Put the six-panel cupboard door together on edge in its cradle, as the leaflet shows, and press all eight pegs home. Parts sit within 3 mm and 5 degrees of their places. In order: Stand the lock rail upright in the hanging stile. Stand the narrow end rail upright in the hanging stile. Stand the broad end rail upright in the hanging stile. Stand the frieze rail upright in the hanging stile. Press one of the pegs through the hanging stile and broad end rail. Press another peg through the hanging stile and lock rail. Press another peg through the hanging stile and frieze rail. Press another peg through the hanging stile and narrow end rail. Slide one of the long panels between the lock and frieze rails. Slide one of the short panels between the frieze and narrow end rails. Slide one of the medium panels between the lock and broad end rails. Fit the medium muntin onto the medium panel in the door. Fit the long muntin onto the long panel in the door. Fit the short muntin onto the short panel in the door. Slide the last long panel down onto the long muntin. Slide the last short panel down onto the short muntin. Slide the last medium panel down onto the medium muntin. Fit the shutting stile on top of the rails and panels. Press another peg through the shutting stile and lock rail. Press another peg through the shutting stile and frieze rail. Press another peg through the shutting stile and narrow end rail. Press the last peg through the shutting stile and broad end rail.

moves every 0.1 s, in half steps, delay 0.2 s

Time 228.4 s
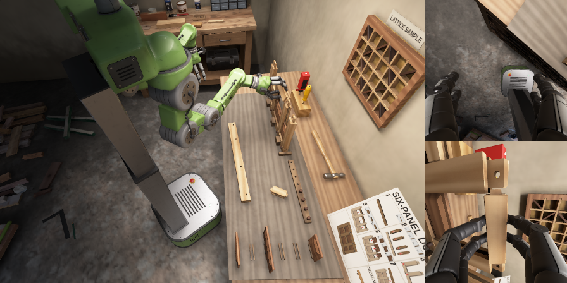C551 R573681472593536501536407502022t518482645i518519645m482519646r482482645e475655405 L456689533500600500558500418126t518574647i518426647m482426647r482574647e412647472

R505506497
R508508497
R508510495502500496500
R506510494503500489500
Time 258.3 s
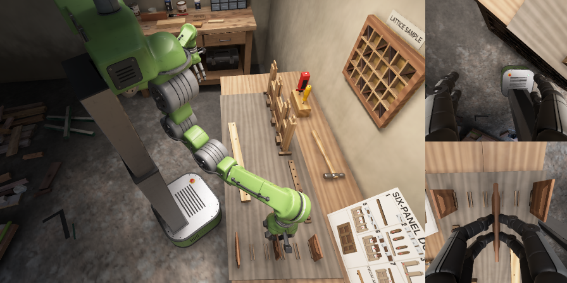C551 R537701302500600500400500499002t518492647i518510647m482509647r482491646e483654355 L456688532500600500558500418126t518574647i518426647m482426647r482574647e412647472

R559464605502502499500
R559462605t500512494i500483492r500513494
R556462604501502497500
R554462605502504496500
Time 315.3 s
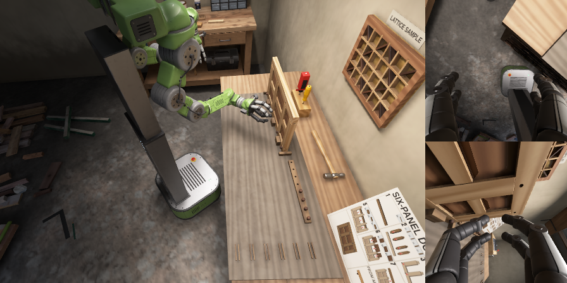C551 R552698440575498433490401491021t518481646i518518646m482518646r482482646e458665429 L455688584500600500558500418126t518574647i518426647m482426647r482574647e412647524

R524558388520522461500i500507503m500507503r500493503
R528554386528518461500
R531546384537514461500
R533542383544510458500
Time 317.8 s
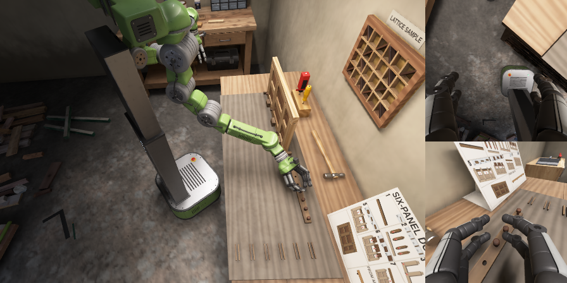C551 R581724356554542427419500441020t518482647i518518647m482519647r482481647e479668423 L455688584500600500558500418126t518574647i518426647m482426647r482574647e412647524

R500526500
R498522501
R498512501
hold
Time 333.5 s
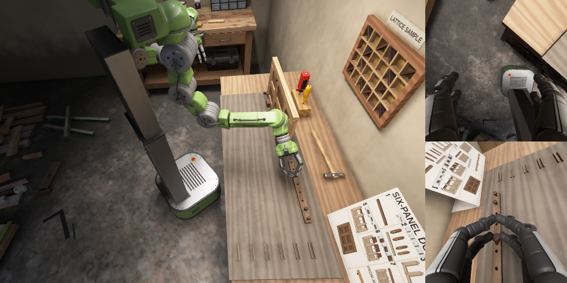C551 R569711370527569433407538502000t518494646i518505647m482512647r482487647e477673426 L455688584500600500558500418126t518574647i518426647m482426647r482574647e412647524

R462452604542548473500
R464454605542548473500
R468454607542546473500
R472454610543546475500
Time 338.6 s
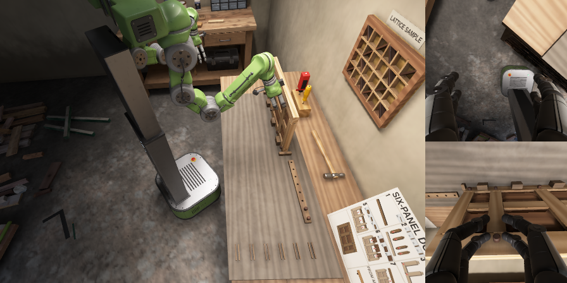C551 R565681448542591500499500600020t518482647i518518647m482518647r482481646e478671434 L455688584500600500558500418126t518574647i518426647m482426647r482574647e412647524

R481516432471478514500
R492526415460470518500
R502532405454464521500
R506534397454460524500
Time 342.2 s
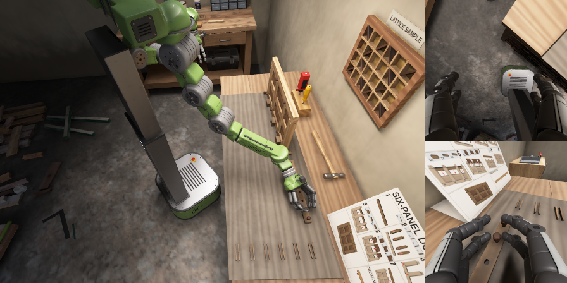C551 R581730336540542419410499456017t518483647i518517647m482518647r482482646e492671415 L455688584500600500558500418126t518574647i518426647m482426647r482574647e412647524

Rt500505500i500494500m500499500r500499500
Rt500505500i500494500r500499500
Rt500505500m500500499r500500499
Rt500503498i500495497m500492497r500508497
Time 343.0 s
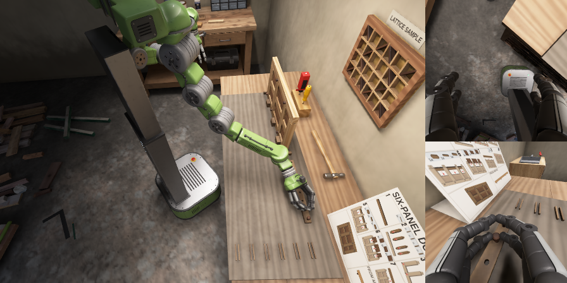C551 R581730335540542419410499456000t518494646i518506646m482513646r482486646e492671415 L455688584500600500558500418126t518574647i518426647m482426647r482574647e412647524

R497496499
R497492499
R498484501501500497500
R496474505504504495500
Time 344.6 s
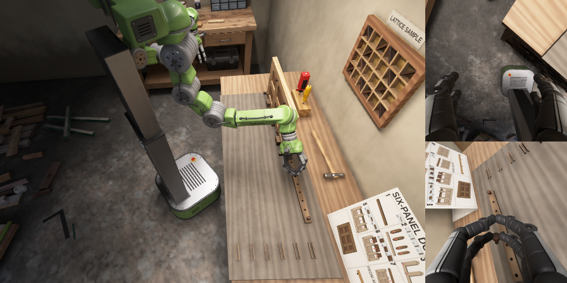C551 R571707370520579442415544530000t518494645i518505646m482512646r482487646e484670424 L455688584500600500558500418126t518574647i518426647m482426647r482574647e412647524

R464448593546546476500
R463450592546544476500
R464450589545544474500
R466452585545544474500
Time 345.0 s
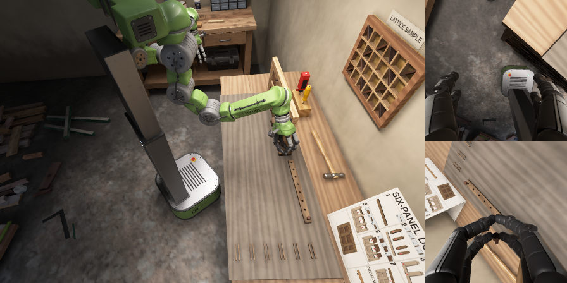C551 R563696391521591464441541569000t518494645i518505646m482512646r482487646e479668426 L455688584500600500558500418126t518574647i518426647m482426647r482574647e412647524

R467458580546544476500
R473464569544542477500
R480472555541538479500
R487484536531528485500
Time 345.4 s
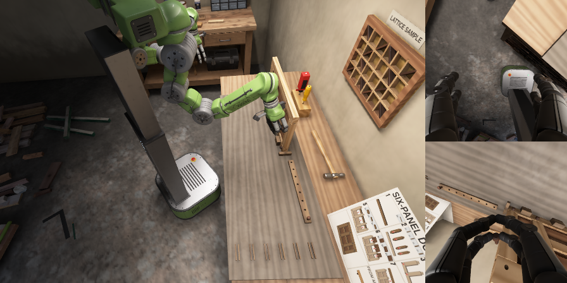C551 R556685411533593486475523594000t518494645i518505646m482512646r482487646e472669428 L455688584500600500558500418126t518574647i518426647m482426647r482574647e412647524

R493492519520520490500
R497496507511510495500
hold
hold
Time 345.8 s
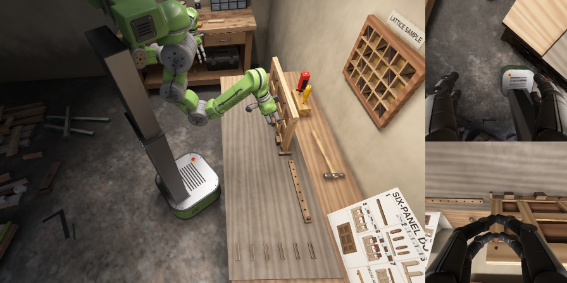C551 R554681421543590499498502600000t518494645i518505646m482512646r482487646e467672429 L455688584500600500558500418126t518574647i518426647m482426647r482574647e412647525

hold
hold
R506500499
R515500498
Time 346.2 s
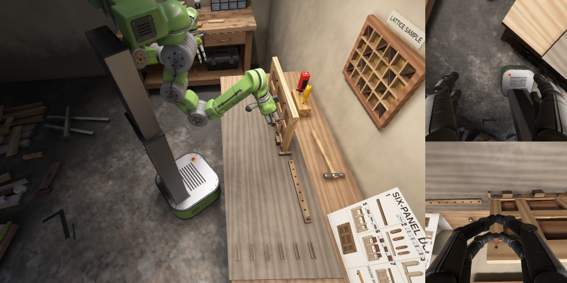C551 R554681421543590500499500600000t518494645i518505646m482512646r482487646e467672429 L455688584500600500558500418126t518574647i518426647m482426647r482574647e412647525

R521500496
R524500497
R522498498
R521498499
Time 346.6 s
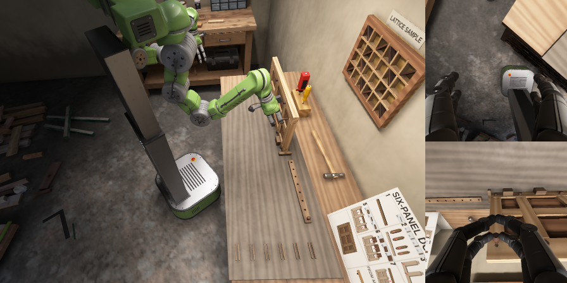C551 R558681420543590500499500600000t518494645i518505646m482512646r482487646e470672428 L455688584500600500558500418126t518574647i518426647m482426647r482574647e412647525

R521498499
R523498500
R526498500
R526498500
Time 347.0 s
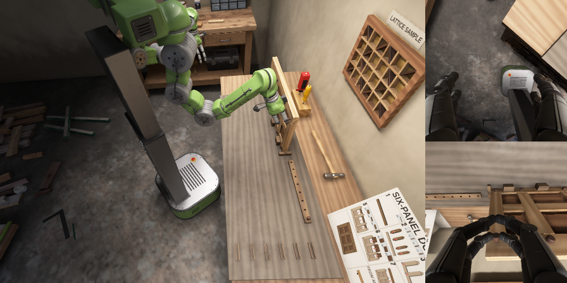C551 R563681420543590500499500600000t518494645i518505646m482512646r482487646e474671428 L455688584500600500558500418126t518574647i518426647m482426647r482574647e412647524

R521500499
R516500499
R509500499m500480491
hold
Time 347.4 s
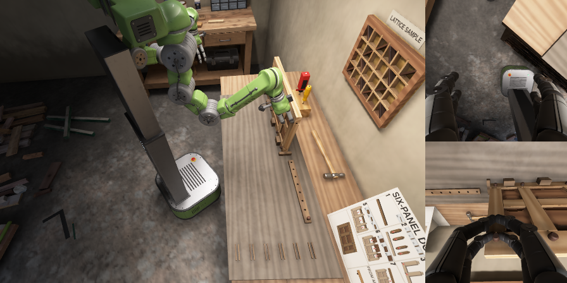C551 R568681421543590501499500600000t518494645i518505646m482512646r482487646e480670427 L455688584500600500558500418126t518574647i518426647m482426647r482574647e412647524

R496502498
R489502497
R485502498
R480500498
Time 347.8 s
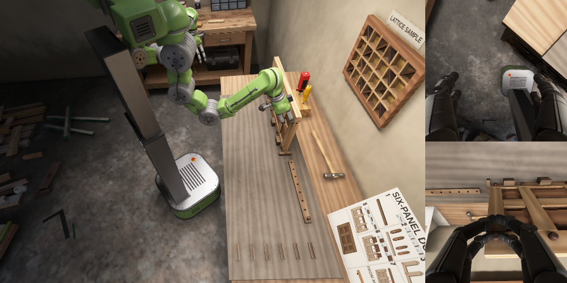C551 R568681421543590500499500600000t518494645i518505646m482512646r482487646e480670427 L455688584500600500558500418126t518574647i518426647m482426647r482574647e412647525

R485500498t500505497i500490494m500486494r500515494
Rt500495500i500503499m500497498r500504498
Rt500489501i500512501m500505500r500496500
Rt500489501i500513501m500506500r500495500
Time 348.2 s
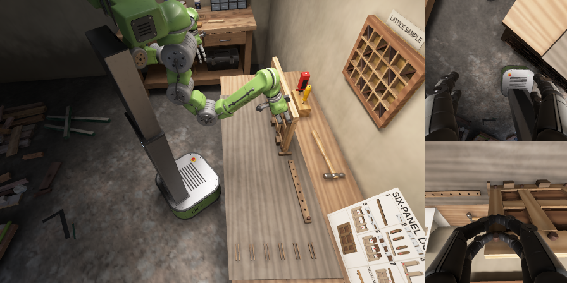C551 R565681420543590501499500600000t518493645i518505645m482512646r482487646e477671428 L455688584500600500558500418126t518574647i518426647m482426647r482574647e412647524

Rm500505500r500495500
hold
Rm500501500r500499500
hold
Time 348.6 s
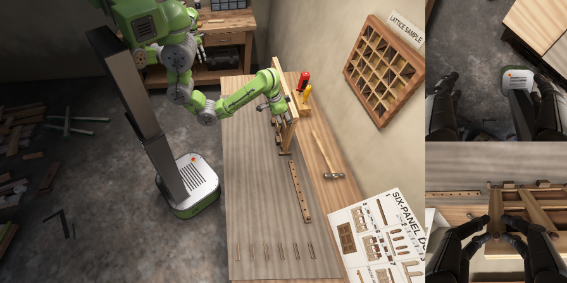C551 R565681420543590500499500600018t518482646i518516646m482518646r482483646e477671428 L455688584500600500558500418126t518574647i518426647m482426647r482574647e412647525

hold
R490498499
R482498497497498499500
R476500489492492505500
R478504476483484511500
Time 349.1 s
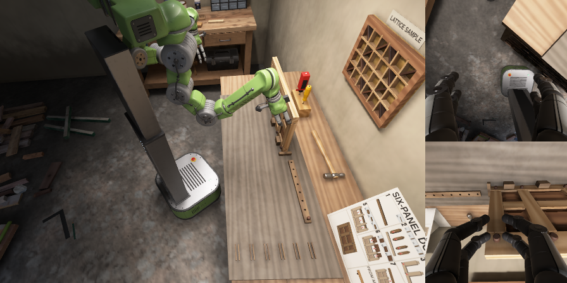C551 R564681420543590500499500600020t518482646i518518646m482519646r482482646e476671428 L455688584500600500558500418126t518574647i518426647m482426647r482574647e412647524

R488516455473474517500
R500526436464466522500
R510536423460462523500
R516544412458460524500
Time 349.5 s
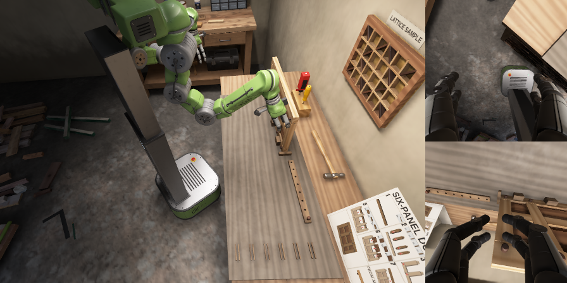C551 R561684413535593492482515597020t518482646i518518646m482519646r482482646e476669427 L455688584500600500558500418126t518574647i518426647m482426647r482574647e412647524

R520548405457458525500
R521550402455458526500
R522550399455460526500
R522548399456460523500
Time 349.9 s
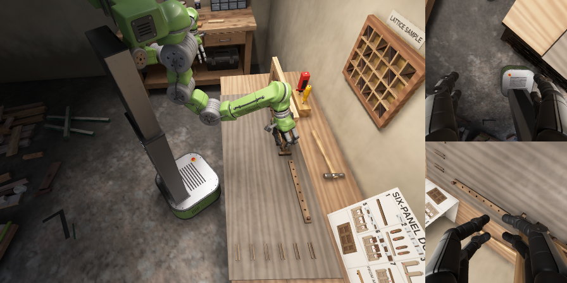C551 R565694393522593471449536578021t518482646i518518646m482519646r482482646e481668425 L455688584500600500558500418126t518574647i518426647m482426647r482574647e412647525

R523548398456458523500
R523548398456458523500
R523546398456458523500
R524544400456458523500
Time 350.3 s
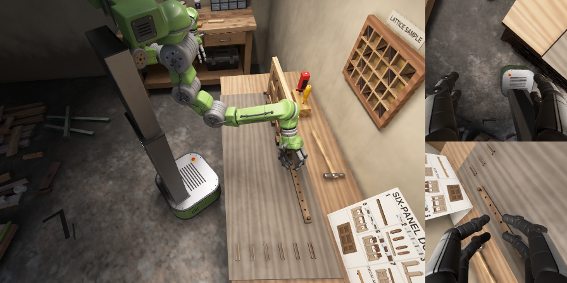C551 R569704372517585451424543549021t518482646i518518646m482519646r482482646e486669423 L455688584500600500558500418126t518574647i518426647m482426647r482574647e412647524

R524542402456456523500
R523540405456456523500
R521538409456458523500
R520536415457458522500
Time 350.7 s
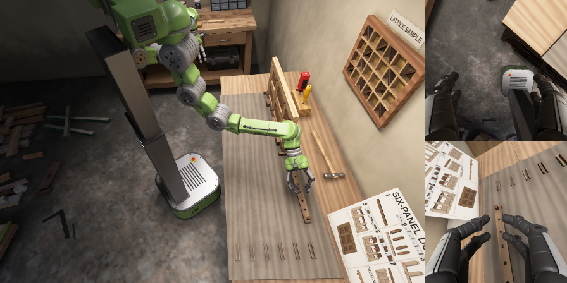C551 R575714347522568430406533503021t518482646i518518646m482519646r482482646e489670419 L455688584500600500558500418126t518574647i518426647m482426647r482574647e412647524

R516532428460458523500
R513528442463462521500
R508520464474470514500
R503512482484480508500
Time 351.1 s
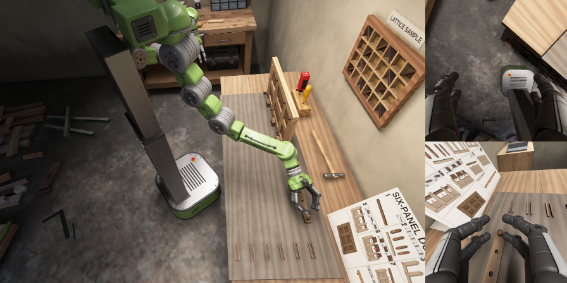C551 R580722329533550420406510467021t518482646i518518646m482519646r482482646e493669413 L455688584500600500558500418126t518574647i518426647m482426647r482574647e412647524

R500502493490490504500
hold
R498498501
hold
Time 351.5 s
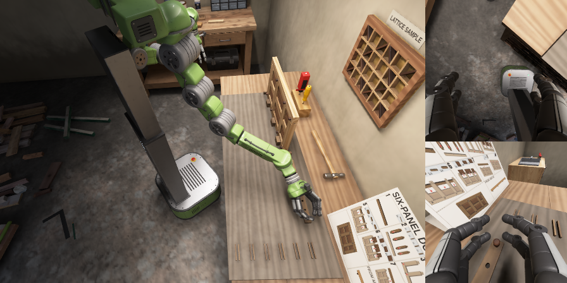C551 R582724325540543419411500455021t518482646i518518646m482519646r482482646e493669410 L455688584500600500558500418126t518574647i518426647m482426647r482574647e412647525

R497500499
R497510499499500498500
R496522500
R497524502
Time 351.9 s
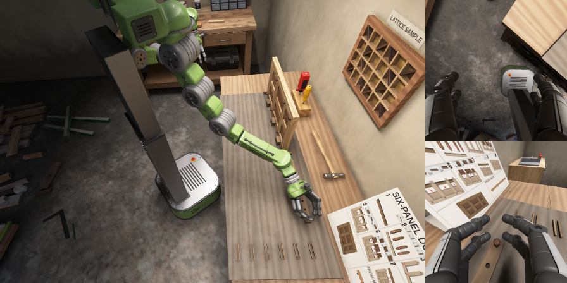C551 R582724325541543419411500455021t518482646i518518646m482519646r482482646e493669410 L455688584500600500558500418126t518574647i518426647m482426647r482574647e412647525

R498522501
R498512501
hold
hold
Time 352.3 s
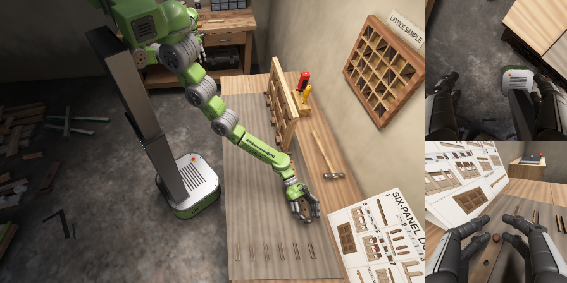C551 R581730325541542419411500455021t518482646i518518646m482519646r482482646e496668409 L455688584500600500558500418126t518574647i518426647m482426647r482574647e412647524

Rt500502500i500498500m500498500r500502500
Rt500504500i500496500m500496500r500504500
Rt500504500r500504500
Rt500504500i500496500m500496500r500504500
Rt500504500i500496500m500496500r500504500
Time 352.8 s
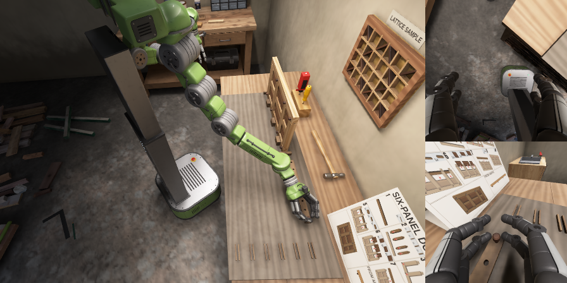C551 R581730325541542419411500455016t518484646i518516646m482516646r482484646e496668409 L455688584500600500558500418126t518574647i518426647m482426647r482574647e412647524

Rt500504500i500496500m500496500r500505500
Rt500504500i500496500m500501500r500499500
Rt500504501i500496501
Rt500504500i500496500r500499499
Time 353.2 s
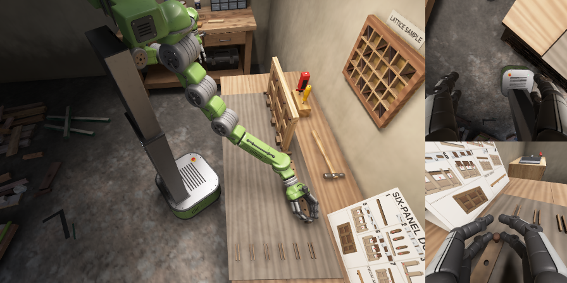C551 R581730325541542419411500455006t518489646i518512646m482514647r482486647e496668409 L455688584500600500558500418126t518574647i518426647m482426647r482574647e412647524

Rt500505500i500495500
Rt500502499i500498499m500497499r500503499
Rt500505497i500492496m500490497r500509497
Rt500502500i500496500m500495500r500504500
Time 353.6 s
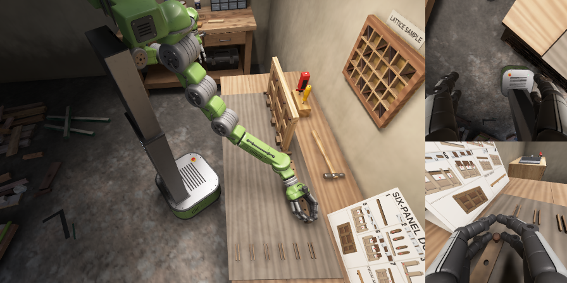C551 R581730325541542419411500455000t518494647i518508647m482516647r482485646e496668409 L455688584500600500558500418126t518574647i518426647m482426647r482574647e412647524

Rt500503499i500495498m500496499r500504499
Rt500508496i500488494m500489495r500511495
Rt500513493i500481489m500482491r500518491
Rt500513493i500481490m500482491r500519491
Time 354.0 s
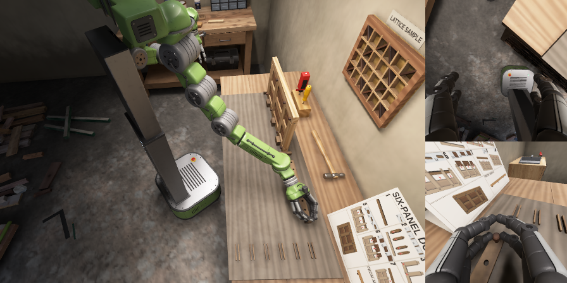C551 R581730325541542419411500455000t518494647i518507647m482514647r482486647e496668409 L455688584500600500558500418126t518574647i518426647m482426647r482574647e412647524

Rr500518492
hold
hold
R497496499
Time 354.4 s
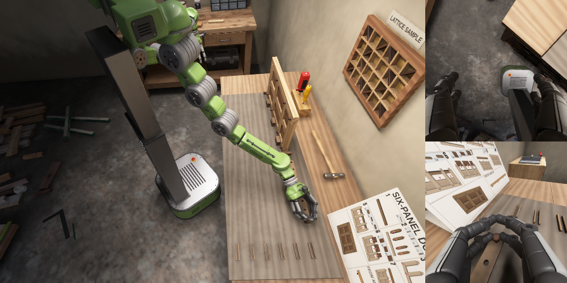C551 R581730325541542419411500455000t518495646i518506646m482512646r482487646e496668409 L455688584500600500558500418126t518574647i518426647m482426647r482574647e412647524

hold
hold
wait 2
R496492500
R495484503
